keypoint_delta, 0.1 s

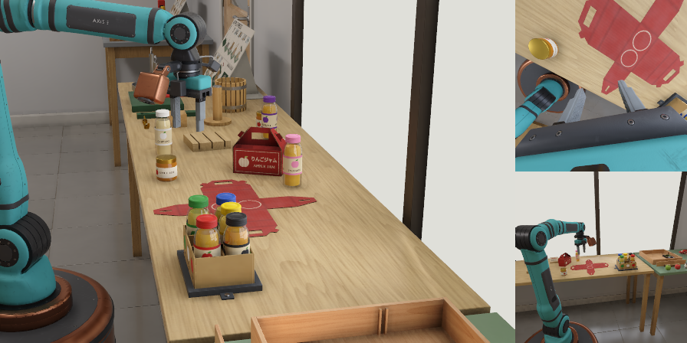R -167 463 1789, 0 100 -1, 84 0 -54, 60. Base. Camera 656, 0 31 95, 100 0 0

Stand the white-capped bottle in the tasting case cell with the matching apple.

R482503561501500502501501503 B500500500
